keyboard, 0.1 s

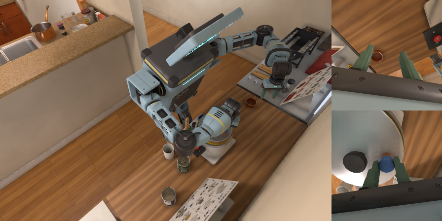R 274 970 605, 0 100 0, 90 0 -44, 30. L 544 899 777, 0 100 0, -100 0 4, 56. Base. Camera 1209, -5 79 62, 100 7 0

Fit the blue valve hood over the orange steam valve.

R> f2 z13
